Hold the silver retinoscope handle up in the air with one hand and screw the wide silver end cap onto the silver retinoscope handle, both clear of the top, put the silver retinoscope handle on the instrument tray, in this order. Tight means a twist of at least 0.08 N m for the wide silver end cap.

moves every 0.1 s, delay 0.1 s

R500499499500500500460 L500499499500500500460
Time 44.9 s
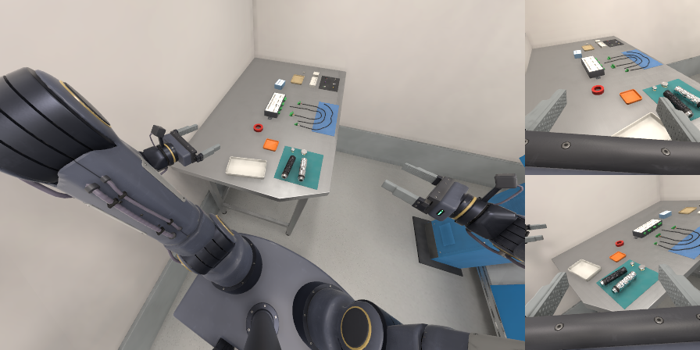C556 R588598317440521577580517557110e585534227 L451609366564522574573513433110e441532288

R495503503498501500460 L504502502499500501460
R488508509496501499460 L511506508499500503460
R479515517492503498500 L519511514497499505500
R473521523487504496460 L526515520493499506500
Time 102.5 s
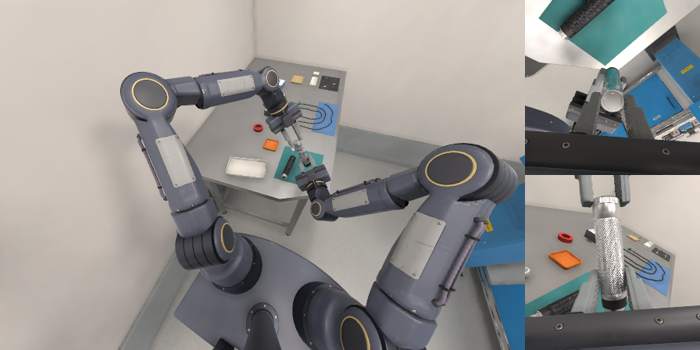C556 R541635362488509599586452515029e583561290 L531618366551582473582464545028e440555334

L500500499507512496500
L500500499507510497500
L500499499506508498500
L500499498503505499500
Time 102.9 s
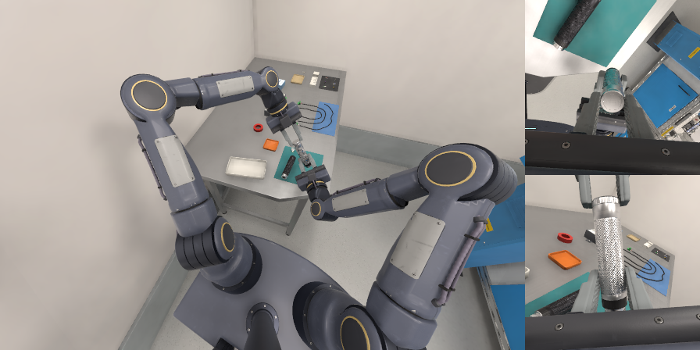C556 R541635362488509599586451515029e583561290 L531618366551582474586455525029e439557335

hold
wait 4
L501499498
hold
L501500498
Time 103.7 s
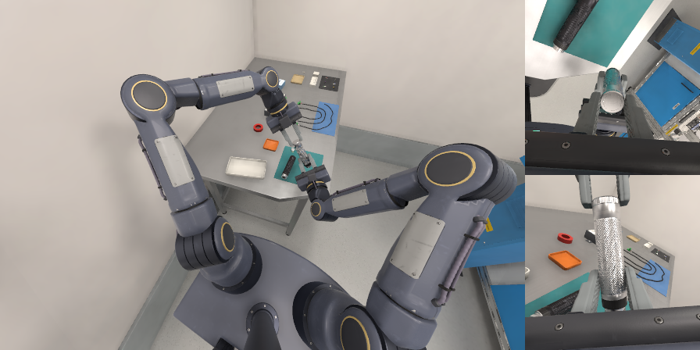C556 R541635362488508599586451515029e583561290 L531618366551582473586454522028e439557335

hold
hold
L501499498501501499511
hold
hold
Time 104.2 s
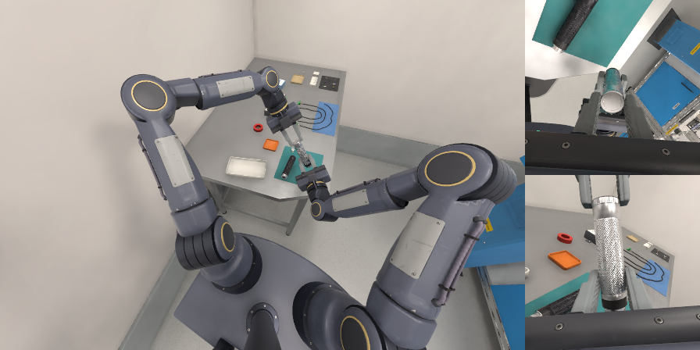C556 R541635362488508599586451515029e583561290 L531618366551582473586454522028e439557335

hold
hold
hold
L499498499500500500506
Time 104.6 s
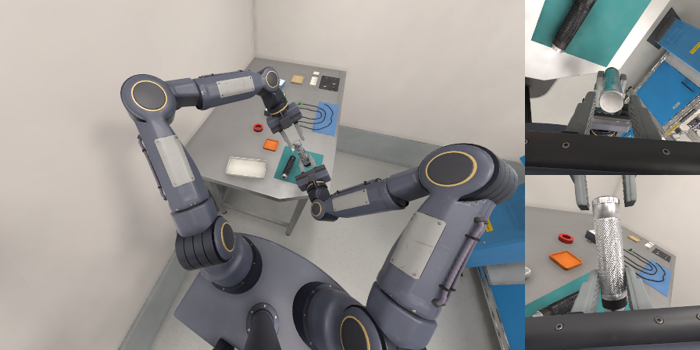C556 R541635362487509599586452515029e583561290 L531618365551582473586453521039e439557335

L494490502
L487481505500498501500
L478475509501494505500
R499499499 L470474511501489509500
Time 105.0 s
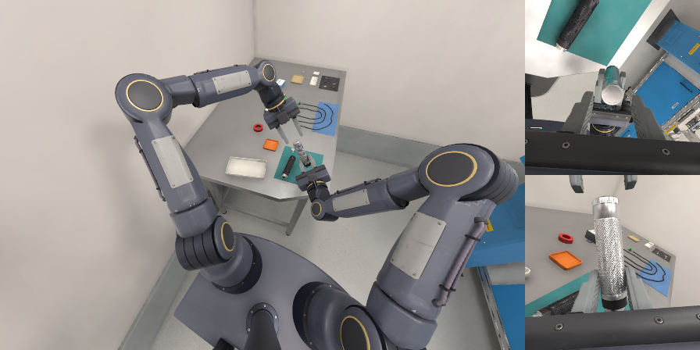C556 R541635362487509599586452515029e583561290 L527613367550582474586454523045e438556333

R491500501497499498500 L467480511501486510500
R482501503493497496500 L466487509501484510500
R475502505490496494500 L466492508502484509500
R471504506487495493500 L467495507502483509500
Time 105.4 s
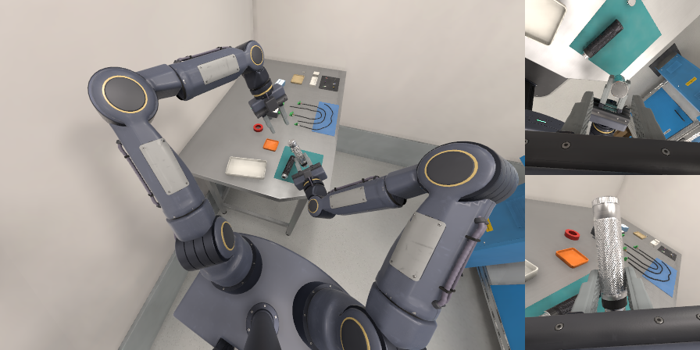C556 R536636363485516598584450521029e581559289 L513606372543589486585466541045e436548324

R471504505485494492500 L469498507502484509500
R473503505484493492500 L470499507503483509500
R475503504484493492500 L471499506504483508500
R476503503484492492500e474484488 L471500505504483507500
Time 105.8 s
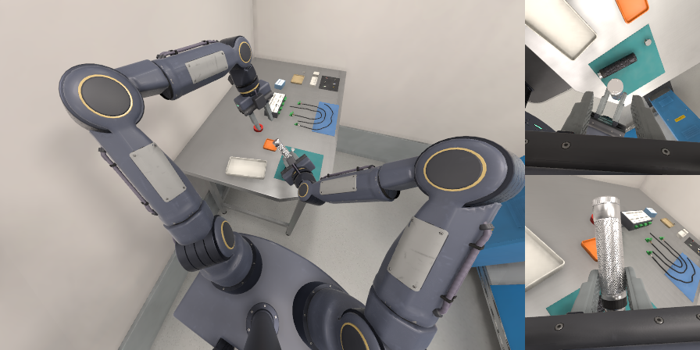C556 R524638367480539590575447540029e573552286 L500605376533594499576474560045e435542314

R478503502485492493500e471486489 L472500505504483507500
R479503501485492493500 L472500506504483507500
R479503501485491493500 L472499506505483506500
R478503501485491493500 L471499505505483505500
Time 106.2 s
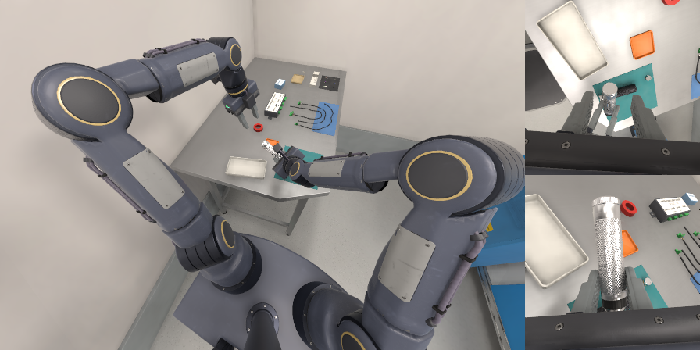C556 R515640368475561576563451560029e560546281 L488605379522597512561477575045e436538306

R479503501486491494500 L471499505506483505500
R478502501486490494500 L470499505506483505500
R479502501485490495500 L470499506506483504500
R479503501485490495500 L468499506507483503500
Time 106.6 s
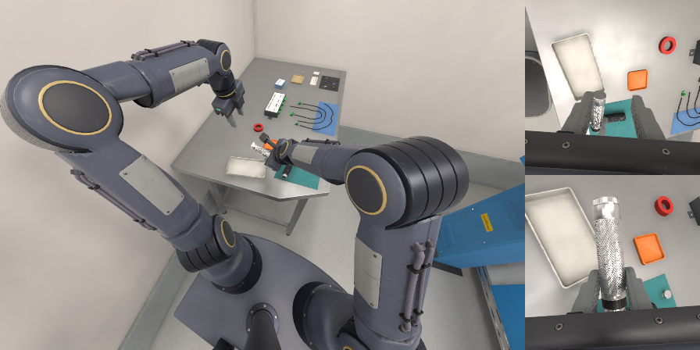C556 R507641369472576559551459576029e540544278 L477605382513597522545474586045e437535298

R480504500486490495500 L467499506507484503500
R479505500486489495500 L466499506507484503500
R478507501486489496500 L468499506507487502500
R477510502485490496500 L470499505506489502500
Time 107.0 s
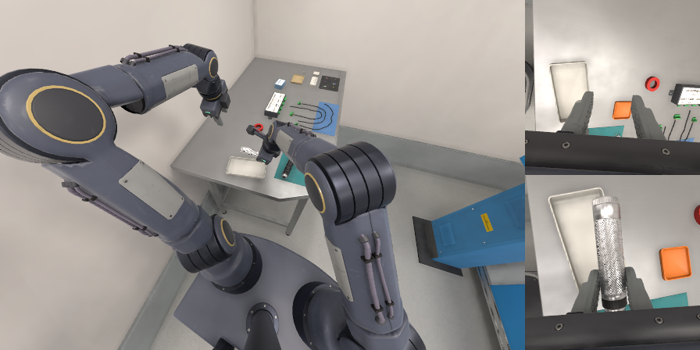C556 R496643370471590534534476591029e528551282 L461605385501594535522466591045e438533292

R477515501485490497500 L474499504504491502500
R479519500486490497500 L481499502503494501500
R486523500490492499500 L490498500
R492526499493494499500
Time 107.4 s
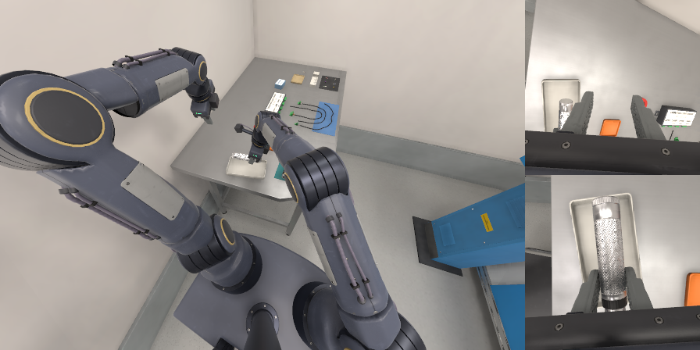C556 R487651371473596510519495598029e523566292 L451605387495591540512461591045e439533289

R497523499497497500500
R499518498 L501499499
R500509499
hold
